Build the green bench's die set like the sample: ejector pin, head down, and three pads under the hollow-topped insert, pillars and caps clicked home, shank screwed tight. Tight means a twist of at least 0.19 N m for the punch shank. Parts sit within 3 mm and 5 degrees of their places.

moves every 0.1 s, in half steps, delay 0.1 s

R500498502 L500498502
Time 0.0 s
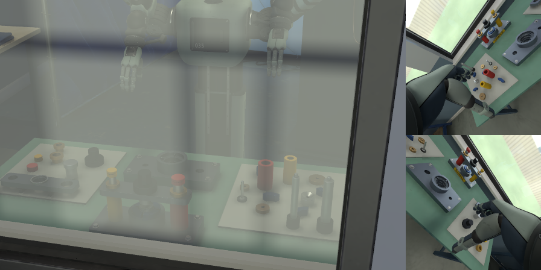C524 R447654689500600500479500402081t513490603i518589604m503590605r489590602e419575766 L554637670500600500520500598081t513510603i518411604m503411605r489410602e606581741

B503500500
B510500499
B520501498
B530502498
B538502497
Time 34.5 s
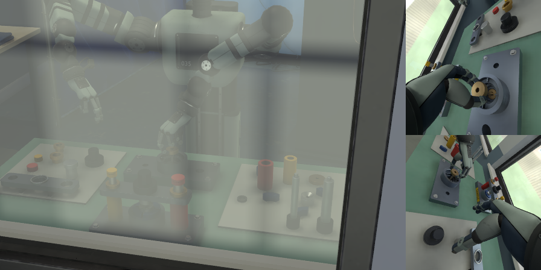C524 R416666655500600500564500423081t513489603i520589604m505590605r492534555e383596737 L478689640500600500580500560031t513486605i520443605m505442605r492464547e553597654

L502498502
hold
hold
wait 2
L504500501
hold
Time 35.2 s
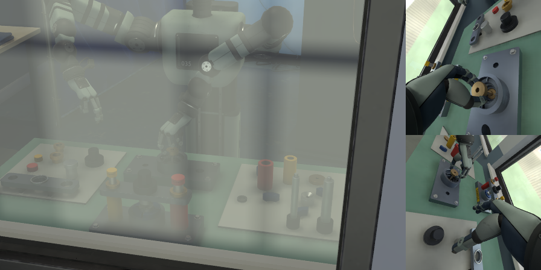C524 R416666655500600500564500423081t513489603i520589604m505590605r492534555e383596737 L478689640500600500580500560031t513486605i520443605m505442605r492464547e553597654

hold
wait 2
L502502500
L500504498
L500506500
L502508502
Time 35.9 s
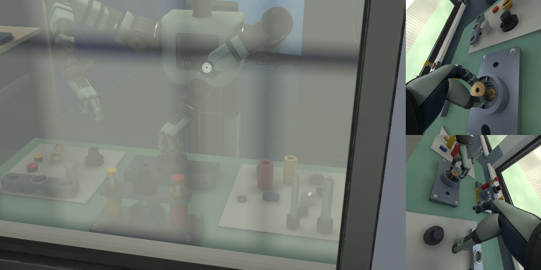C524 R416666655500600500564500423081t513489603i520589604m505590605r492534555e383596737 L478690639500600500580500560031t513486605i520443605m505442605r492464547e553598653

L504508503
L504508501
L502508500
L502508502
L502508502
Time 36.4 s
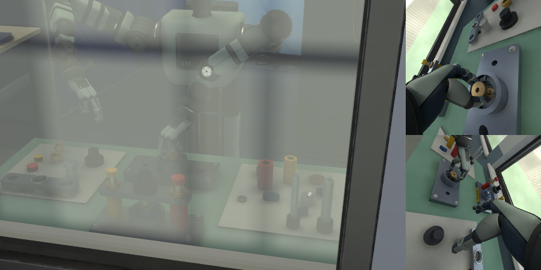C524 R416666655500600500564500423081t513489603i520589604m505590605r492534555e383596737 L478692639500600500580500560031t513486605i520443605m505442605r492464547e552600653

L502506502
L502504502
hold
L502500500
hold
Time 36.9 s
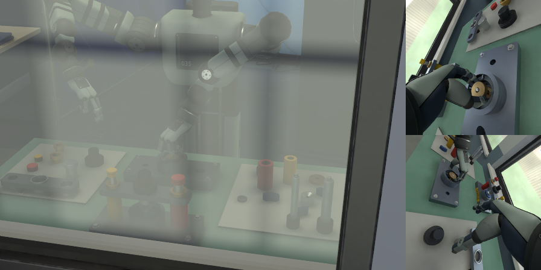C524 R416666655500600500564500423081t513489603i520589604m505590605r492534555e383596737 L478694640500600500580500560031t513486605i520443605m505442605r492464547e552601652

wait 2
L504498503t500492499i499504499m500504499
Lt500501500i500501500m500501500
Li500499500m500499500
hold
Lt500499500i500499500m500499500
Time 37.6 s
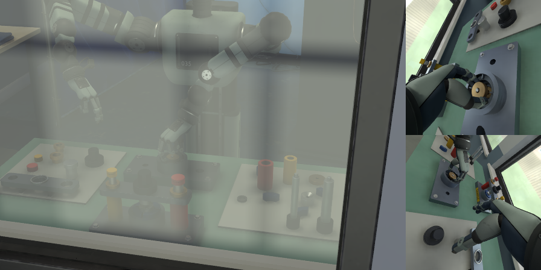C524 R416666655500600500564500423081t513489603i520589604m505590605r492534555e383596737 L478694640500600500580500560035t512488605i520442605m505441605r492464547e552601652

Lt500501500i500497500m500497500r500500501
Lt500504500i500492500m500493500r500501504
Lt500503500i500492500m500493500r500502505
Lt500501500r500502505
Lt500499500m500496500r500501504
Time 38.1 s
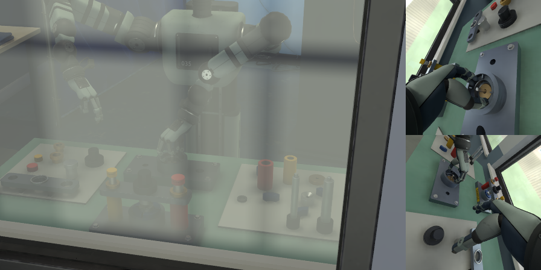C524 R416666655500600500564500423081t513489603i520589604m505590605r492534555e383596737 L478694640500600500580500560043t512490605i520434605m506436605r492466551e552601652

Lt500498500r500500503
Lm500496500
hold
Lr500500501
Lm499495501
L500492500t500503500i500497500m499492501
L500478500t500507500i500493500m499487501
L512464500500498500500t500510500i500489500m500483500
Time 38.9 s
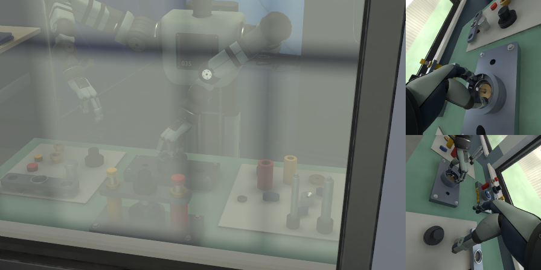C524 R416666655500600500564500423081t513489603i520589604m505590605r492534555e383596737 L478693640500600500580500560046t512490605i520432605m505432605r492466556e552600653

L535456499500494500500t500511500i500489500m500487499
L563452495500490500500m501496500
L590456493500486500500e587478525
L607464489500484500500m500502500e601486531
L611470488500482498500e602492537
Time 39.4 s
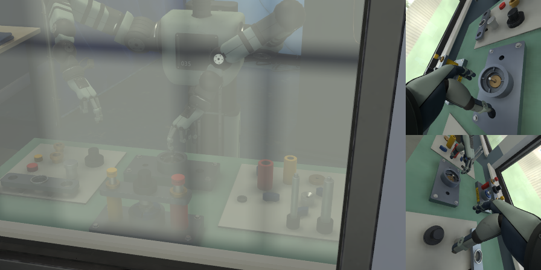C524 R416666655500600500564500423081t513489603i520589604m505590605r492534555e383596737 L490683638500600500576501565071t512502605i520419606m505417605r492466556e565593657

L611474488500480498500m500501500
L611478488500478498500
L613482488500478500500
L613484488500476500500
L615488488500476498500
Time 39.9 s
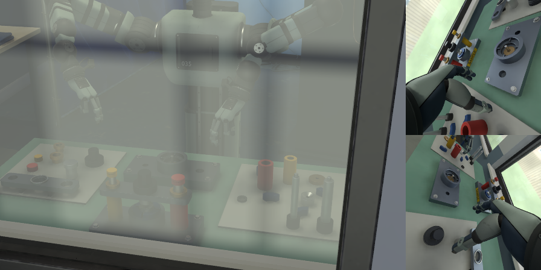C524 R416666655500600500564500423081t513489603i520589604m505590605r492534555e383596737 L519676635500600500562500578071t512502605i520419606m505419605r492466556e593594671

L615492488500476498500e584556563
L615496488500476500500
L615502488500476500500e571596565
L611508490500478498500e556614557
L609514489500480498500
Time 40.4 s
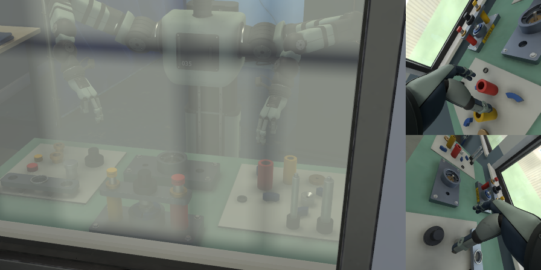C524 R416666655500600500564500423081t513489603i520589604m505590605r492534555e383597737 L552676632499600500542500591071t512502605i520419606m505419605r492466556e620619692

L611524490500480498500e527604552
L607536489498480498500e513586552
L596550492500482498500e509564552
L578562493500486498500
L555564496498490498500
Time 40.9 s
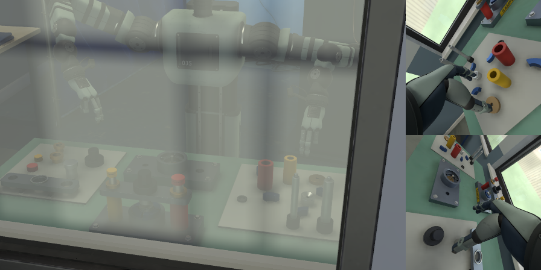C524 R416666655500600500564500423081t513489603i520589604m505590605r492534555e383596737 L577684630499600500528500596071t512502605i520419606m505419605r492466556e624640704

L533558499
L514546500
L506532501
L502520502
L500510502
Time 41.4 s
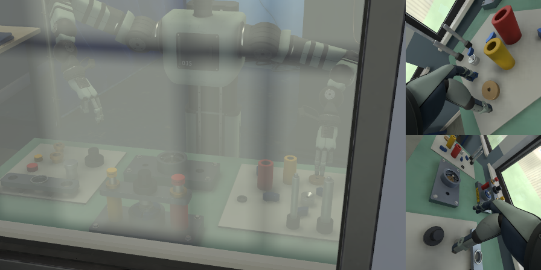C524 R416666655500600500564500423081t513489603i520589604m505590605r492534555e383596737 L585699629500600500523500597071t512502605i520419606m505419605r492466556e623647711

L500504502
hold
hold
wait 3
L496498501
hold
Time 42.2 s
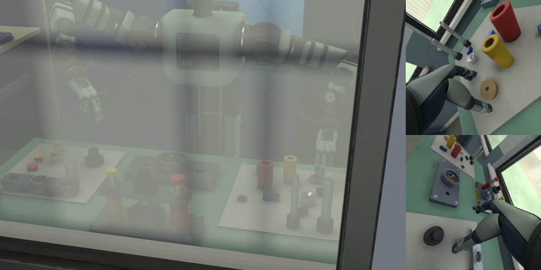C524 R416666655500600500564500423081t513489603i520589604m505590605r492534555e383596737 L585700629500600500523500597071t512502605i520419606m505419605r492466556e623647711

hold
L499498504
hold
L500500502t500499500i500501500m500502500
L498510502t500496500i500504500m500505500
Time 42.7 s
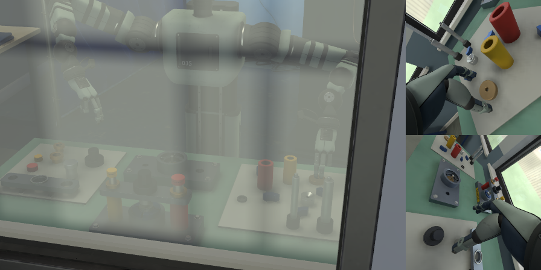C524 R416666655500600500564500423081t513489603i520589604m505590605r492534555e383596737 L585700629500600500523500597070t512502605i520420606m505419605r492466556e623647711

L493520503500498498500i500504500
L493524505t500496500i500504500m500505500
L495522503t500497500i500504500m500505500
L498518502t500497500i500504500m500505500
L500514502t500497500i500504500m500505500
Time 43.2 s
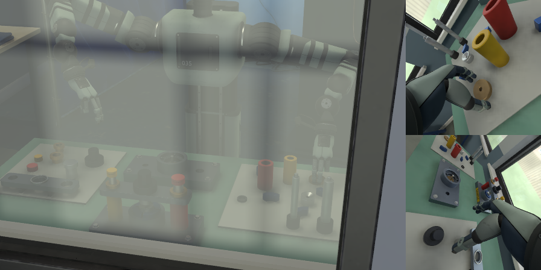C524 R416666655500600500564500423081t513489603i520589604m505590605r492534555e383596737 L584705629501600500522500597058t513497605i520426605m505427605r492466556e623647711

L500510502t500497500i500504500m500505500
L500506502t500497500i500505500m500505500
Lt500497500i500505500m500505500
Lt500497500i500505500m500505500
Lt500496500i500505500m500499500
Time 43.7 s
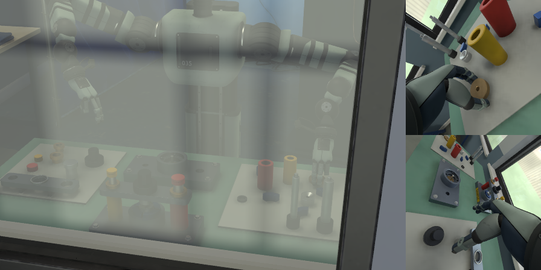C524 R416666655500600500564500423081t513489603i520589604m505590605r492534555e383596737 L584707629501600500522500597046t513492605i520433605m505434605r492466556e623647711

Lt500496500i500505500m500498500
Lt500499500i500501500m500501500
Lt500494499i499503499m500505499r500500499
Lt501489499i499506499m500508499r500500497
Lt501486498i499508499m500508498
Lr500500497
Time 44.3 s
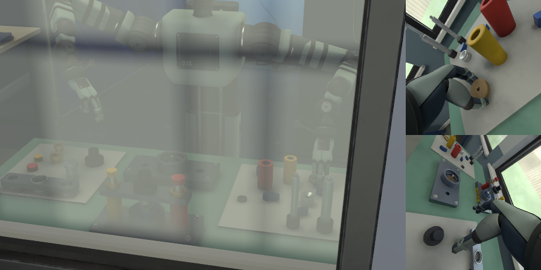C524 R416666655500600500564500423081t513489603i520589604m505590605r492534555e383596737 L584707629500600500522500597043t512490604i520435605m505435605r492466554e623647711

Lt501485498i499509499m500508498
L500496502r500500498
L500484502r500500498
L498468502500502500500
L495446503500506500500r500500498
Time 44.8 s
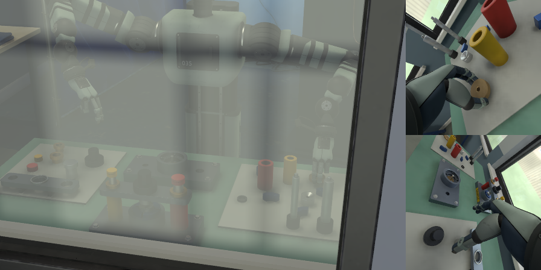C524 R416666655500600500564500423081t513489603i520589604m505590605r492534555e383596737 L584705629500600500523500597042t513490604i520436605m505436605r492466550e623647711

L491426505500508500500
L479408505500510500500
L467398505500514500500r500499499
L450402507500518500500
L434410509500518500500
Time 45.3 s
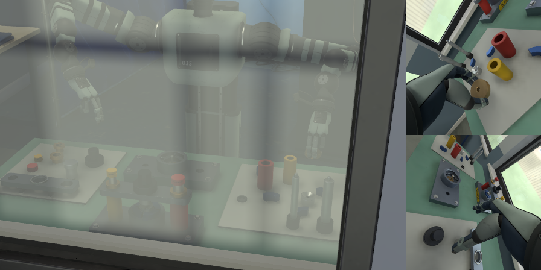C524 R416666655500600500564500423081t513489603i520589604m505590605r492534555e383596737 L578684630500600499532500595042t513490604i520436605m505437605r492466548e624641707

L417424512502518500500
L407440513502520500500r500499499
L399456512500520500500
L393470513500520500500
L391484516500522500500
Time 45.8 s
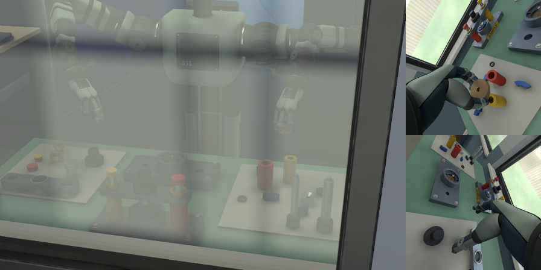C524 R416666655500600500564500423081t513489603i520589604m505590605r492534555e383596737 L552667632501600500550500587042t513490604i520436605m505437605r492464547e618617690

L391492516500522502500
L389500514500522502500
L389508514500522502500
L391516514500520502500
L391520514500520502500
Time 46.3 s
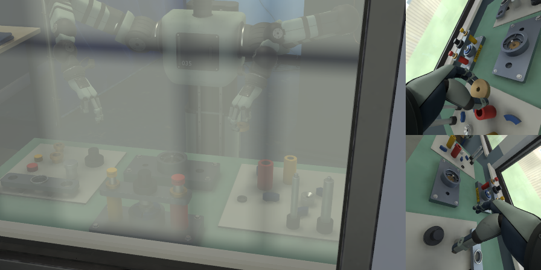C524 R416666655500600500564500423081t513489603i520589604m505590605r492534555e383596737 L522668635501600500566499575042t513490604i520436605m505437605r492464547e600599673

L393524515500520502500
L395528515500518502500
L397532515500516502500
L399536514500514502500e400512451
L407538513500512502500e407524458
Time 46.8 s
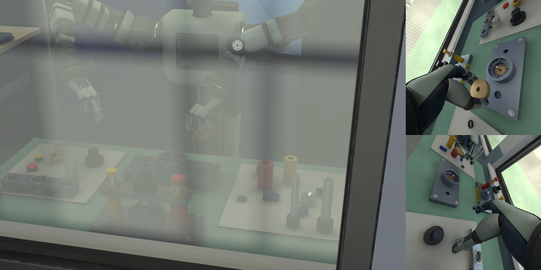C524 R416666655500600500564500423081t513489603i520589604m505590605r492534555e383596737 L497676638501600500577499564042t513490604i520436606m505437605r492464547e579595661

L417540512500508502500
L438538509
L458534508
L481528505
L496522501
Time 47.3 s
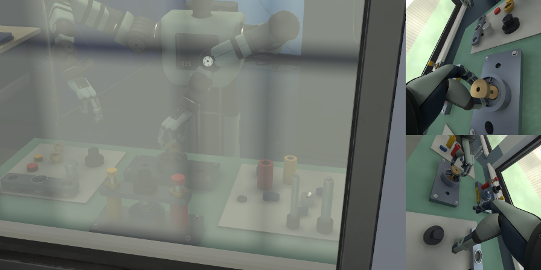C524 R416666655500600500564500423081t513489603i520589604m505590605r492534555e383596737 L479686640500600500580500560042t513490604i520436606m505437605r492464547e558600653

L502512500
L504506501
L504502503500502500500
hold
hold
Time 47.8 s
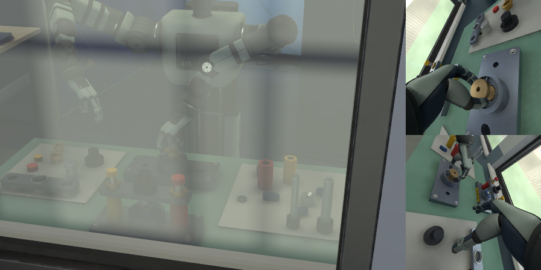C524 R416666655500600500564500423081t513489603i520589604m505590605r492534555e383596737 L478689640500600500580500560042t513490604i520436606m505437605r492464547e556603652

hold
hold
hold
L504496501
hold
L504498501
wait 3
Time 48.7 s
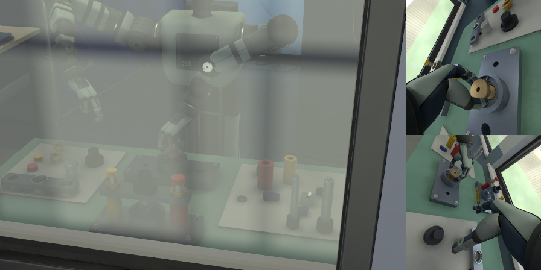C524 R416666655500600500564500423081t513489603i520589604m505590605r492534555e383596737 L479689640500600500580500560042t513490604i520436605m505437605r492464547e557603652

L502500500
L500502498500500502500
L500504500
L502506500
L502508502
L502508502
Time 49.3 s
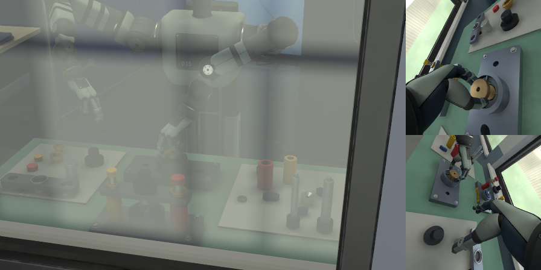C524 R416666655500600500564500423081t513489603i520589604m505590605r492534555e383596737 L479691639500600500580500560042t513490604i520436606m505437605r492464547e557604651

L502508502
L502508502
L502506500
L504502501
L504500503
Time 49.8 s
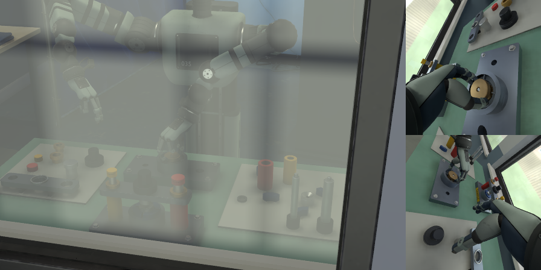C524 R416666655500600500564500423081t513489603i520589604m505590605r492534555e383596737 L478693639500600500580500560042t513490604i520436605m505437605r492464547e556606650

hold
L502498502
hold
Lt500488499i500506499m500505499r500499500
Lt500496500i500502500m500502500r500499500
Lt500501500i500499500m500499500r500501500
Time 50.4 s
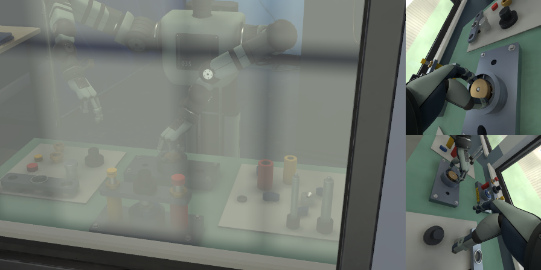C524 R416666655500600500564500423081t513489603i520589604m505590605r492534555e383596737 L478693639500600500580500560042t512490604i520436606m505436605r492464547e556606650

Lr500501500
Li500499500m500499500
Lt500502500i500497500m500496500r500500502
Lt500504500i500493500m500493500r500501504
Lt500503500r500501505
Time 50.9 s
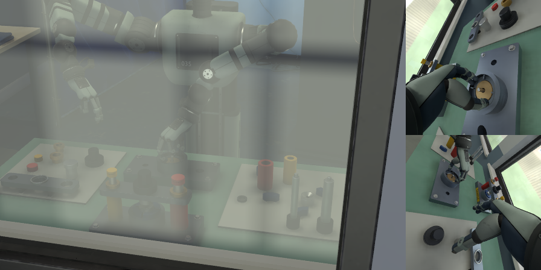C524 R416666655500600500564500423081t513489603i520589604m505590605r492534555e383596737 L478693640499600500580500560047t512492604i520433606m505433605r492465548e556606650

Lt500501500m500495500r500501505
Lr500501504
Li500497500m500496500
Lm500496500
Lm500495500r500500501
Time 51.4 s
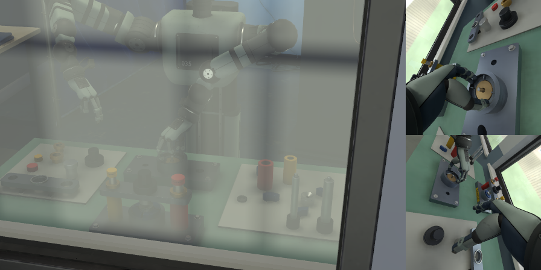C524 R416666655500600500564500423081t513489603i520589604m505590605r492534555e383596737 L479693640499600500580500560051t512493604i520429605m505429605r492467555e556606650

Li500497499
Li500496499
Lt500498500i500500499m500500501
L502488500t500495500i500505500m500504501
L506476501i500506501
L524466501500506500500t500495500i500506501m500505500
L548464503500512500500i500501500m500502499e563490511
L577474501500518500500t500491499i500504499m500505499r500499498
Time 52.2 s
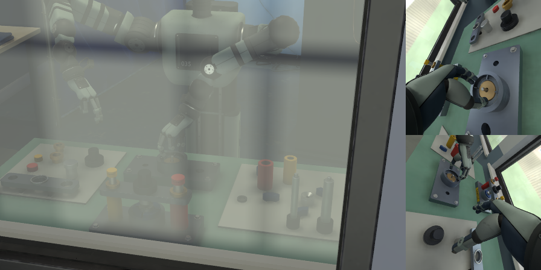C524 R416667655500600500564500423081t513489603i520589604m505590605r492534555e383596737 L480689639500600500581500559042t513488605i520434605m505433606r492467555e559603652

L597488500500524500500t500499500i500501500m500501500r500499500
L605498501500530500500t500497500i500503500m500502500
L605502501500532500500t500503500i500499500m500499500r500500501
L603506501500532500500t500502500
L603510503498532500500e591536554
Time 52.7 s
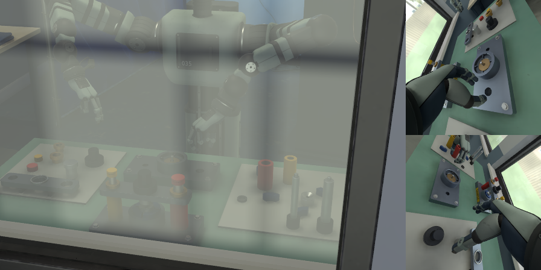C524 R416666655500600500564500423081t513489603i520589604m505590605r492534555e383596737 L507686640499600500593501536036t513484604i520436605m505436605r492466555e593607663

L603514503498532498500e579538554
L603518501500530498500
L595522502500526498500
L585524502500522500500
L568524502500514500500
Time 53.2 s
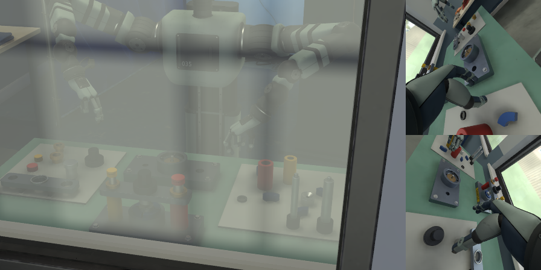C524 R416666655500600500564500423081t513489603i520589604m505590605r492534555e383596737 L533691641500600500600500510038t512486604i520435605m505435605r492466555e611616677

L550524501500506498500
L528522502
L514518502
L504512501
L500506500
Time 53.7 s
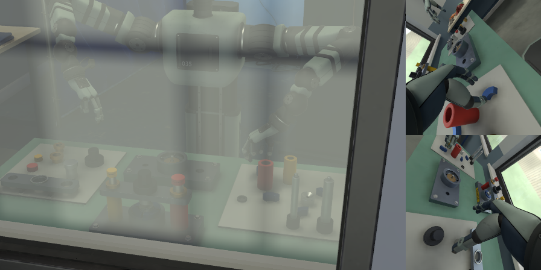C524 R416666655500600500564500423081t513489603i520589604m505590605r492534555e383596737 L543697641500600500600500505038t512486604i520435605m505435605r492466555e613619680

L500502502
hold
hold
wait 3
L498498502
hold
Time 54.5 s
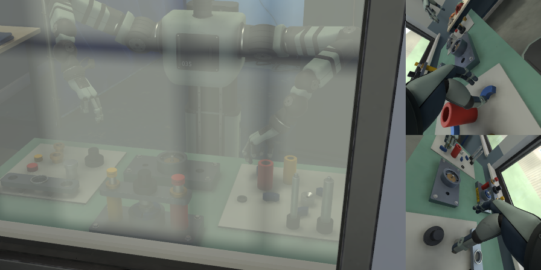C524 R416666655500600500564500423081t513489603i520589604m505590605r492534555e383596737 L542698641500600500600500505038t512486604i520435605m505435605r492466555e613619680

hold
hold
L500510502498502500500t500497500i500503500m500503500
L500522502t500495500i500504500m500504500
L500526502500502500500i500504500m500504500
L502522502500502500500t500496500i500504500m500504500
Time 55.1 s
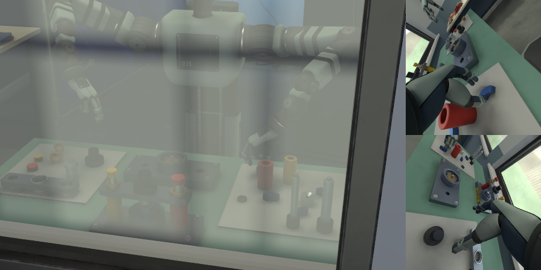C524 R416666655500600500564500423081t513489603i520589604m505590605r492534555e383596737 L542700641500600500600500504033t513483604i520438605m505437605r492466555e612619679

L502518502t500496500i500504500m500504500
L500514502i500504500m500504500
L500510502t500496500i500504500m500504500
L500506502t500496500i500504500m500504500
Lt500496500i500504500m500504500
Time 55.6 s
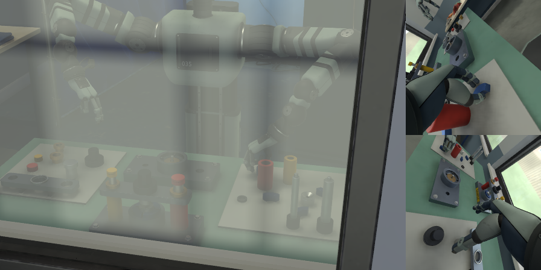C524 R416666655500600500564500423081t513489603i520589604m505590605r492534555e383596737 L542705641500600500600500503020t513477604i520445605m505444605r492466555e611620677

Lt500501500i500504500m500504500
Li500504500m500504500
Li500504500m500504500
Li500504500m500504500
Li500504500m500504500
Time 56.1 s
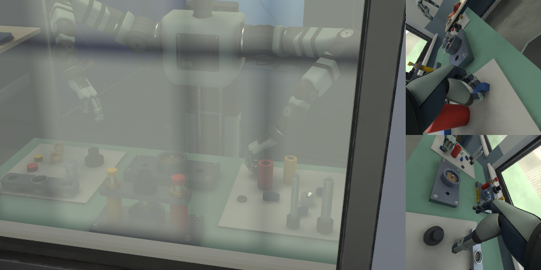C524 R416666655500600500564500423081t513489603i520589604m505590605r492534555e383596737 L542705641500600500600500503015t513477604i520450605m505450605r492466555e611620677

Li500505500m500505500
Lt500498500i500502500m500501500
Lt501492499i499501499m500501499
Lt501486497i499503498m499503498r500500497
L502496502t501484495i499506497m499506497
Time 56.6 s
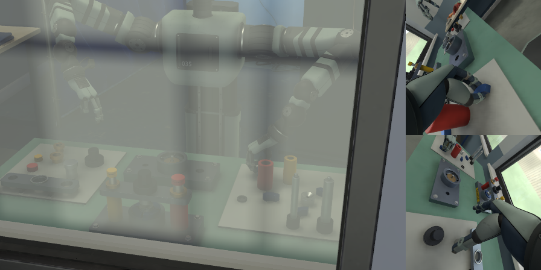C524 R416666655500600500564500423081t513489603i520589604m505590605r492534555e383596737 L542705641500600500600500503012t513478605i520453605m506453605r492466555e611620677

L500484502
L494472501500504500500t501486496i498509498m500508497r500500498
L473462504502512500500i498508497r500500498
L452456507504522499500r500500498
L434456507506530499500
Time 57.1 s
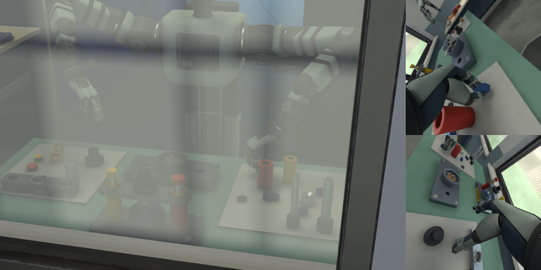C524 R416666655500600500564500423081t513489603i520589604m505590605r492534555e383596737 L538699641500600501600500497010t513476604i520453605m505453605r492466551e608616674

L424462507506534499500r500500498
L424468509506536499500e425476443
L428472510506538499500e425478449
L432474508506538501500i499507498r500499498
L432476508504536499500
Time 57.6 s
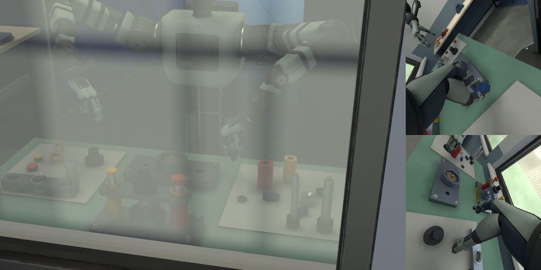C524 R416666655500600500564500423081t513489603i520589604m505590605r492534555e383596737 L519690642503600506594500465010t513476604i520453605m505453605r492466549e588608660

L434480509504536499500
L432480508504536499500
L432480508505536497500
L430482508505538497500
L426482507505538497500
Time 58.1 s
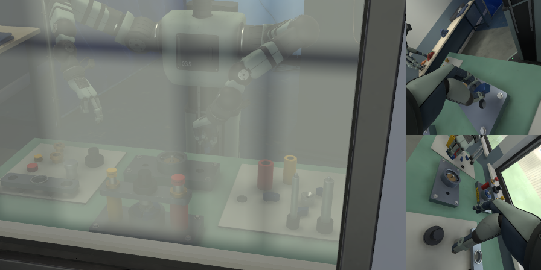C524 R416666655500600500564500423081t513489603i520589604m505590605r492534555e383596737 L501685644508599509576500435010t513476604i520453606m505453605r492465547e563603652

L422484509505536497500
L418488510503534496500
L420492511503530496500
L432500510502518498500
L450510509500508500500
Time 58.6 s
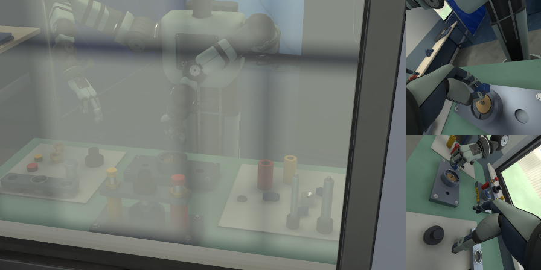C524 R416666655500600500564500423081t513489603i520589604m505590605r492534555e383596737 L481682645514599509554500416010t513476604i520453606m505453605r492465547e538602653

L475518504
L496520501
L502514500
hold
L502502502
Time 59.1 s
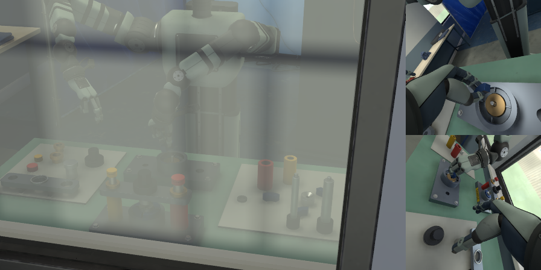C524 R416666655500600500564500423081t513489603i520589604m505590605r492534555e383596737 L474686645515599509551500414010t513476604i520453606m505453605r492465547e530607654

L504500503
hold
hold
hold
hold
